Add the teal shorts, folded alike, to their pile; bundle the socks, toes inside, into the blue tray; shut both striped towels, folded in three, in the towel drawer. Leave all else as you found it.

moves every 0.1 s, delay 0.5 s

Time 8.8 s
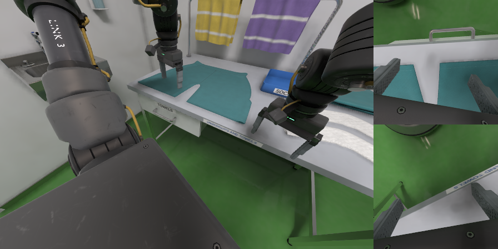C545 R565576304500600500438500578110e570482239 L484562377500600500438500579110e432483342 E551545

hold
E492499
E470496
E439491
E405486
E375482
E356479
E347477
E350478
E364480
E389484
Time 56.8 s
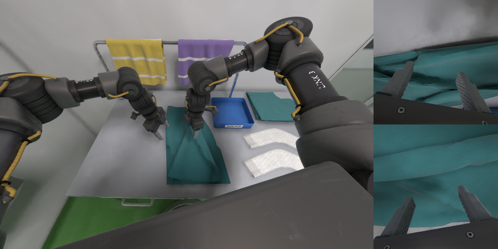C552 R505627338492600499526501403070e565533343 L472628337528596498524495597069e402549307 E485552

R498512500 L502513500499496498500
hold
L500500499
hold
hold
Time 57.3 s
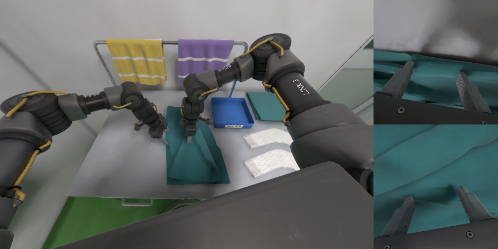C552 R501639338492600499505500400070e560541344 L474640337533594499503500600069e402560306 E485552

hold
L500501500
L501502500
hold
hold
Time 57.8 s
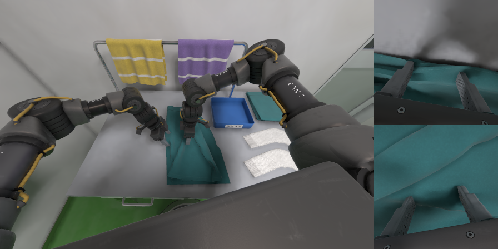C552 R500642338492600500501500400070e559544344 L475644337535594499499501600069e401563306 E485552

L500502500
hold
L501502499
hold
L501503500
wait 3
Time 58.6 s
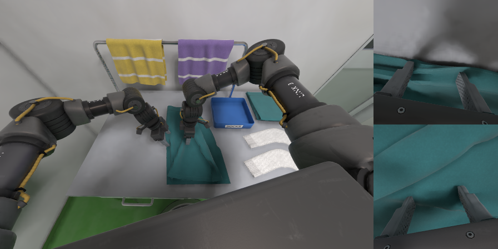C552 R500642338491600500501500400070e560544344 L475644337535594499499501600069e402563306 E485552

hold
R500503500
R500506500
R500508501
R500508501
R500505501
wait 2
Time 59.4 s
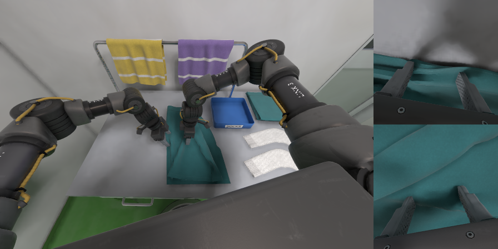C552 R500643338492600500501500400070e559544344 L475644338535594499499501600069e402563306 E485552

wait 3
R506500501
R511499501
R516500501
R516500501
R516500501
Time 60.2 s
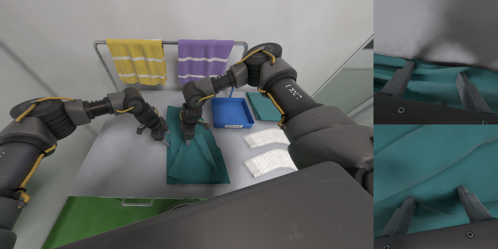C552 R500645338492600500501500400070e559546345 L475644338535594499499501600069e402563306 E485552

R515500501500501500500
R516501501
R516501501
R516500501
R515500501
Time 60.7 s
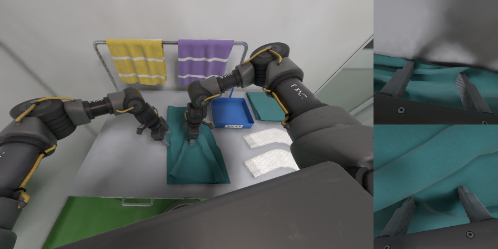C552 R507644339491600500501500400070e566546344 L475644338535594499499501600069e402563306 E485552

R515500501 L500503499
R515501501
R516500500e515496498
R516500500
R516500500
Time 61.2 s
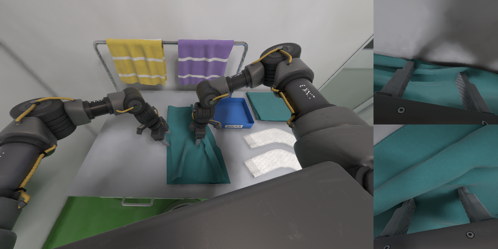C552 R514644339491600500500500400070e572546344 L475644338535594499499501600069e402563306 E485552

R516502500
R515500500 L500503500
R515500501
R515500500
R516501500
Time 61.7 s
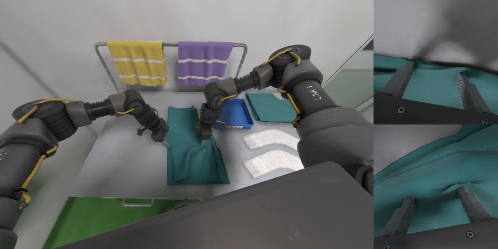C552 R522646339491600500500500400070e581547342 L475646338535594499500501600069e402565306 E485552

R516501500
R515500500
R509500500
R504500500
hold
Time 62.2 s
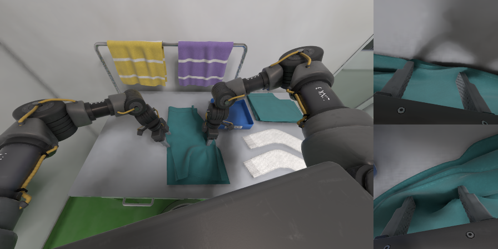C552 R528646339491600500500500400070e587547341 L475646338535594499500501600069e402565306 E485552

hold
R500501500500500499500 L500504500500500504500
R500501500500499498500 L500504500500500508500
R500501500500499498500 L500504500500500511500
R500501501500500498500 L501505500500500512500
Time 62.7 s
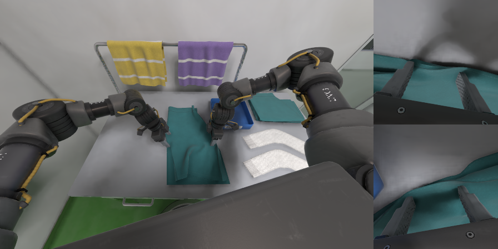C552 R533646338491600500500500400070e592547339 L475646338535594499500501600069e402565306 E485552

R500501501500500497500 L501505500500500512500
R500501500500500497500 L500504500500499511500
R500501500500500497500 L500504500501499511500
R500501500500500498500 L500505500501500511500
R500501501500500498500 L501504500501500511500e528490506
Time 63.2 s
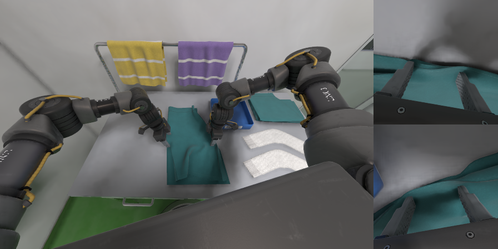C552 R533647338494600500501500400070e590547340 L475647338523597499500501600069e409562309 E485552

R500501501500500498500 L501504500500500510500e528486505
R500501500500500498500 L500504500501500507500e520490504
L500504500
hold
hold
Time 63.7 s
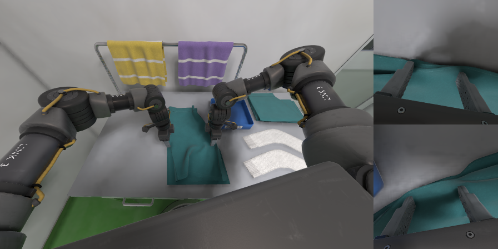C552 R533647338498600500501500400070e587546341 L475647338507600499499501600069e419559311 E485552

hold
hold
R500502501
R500503501
R500503500
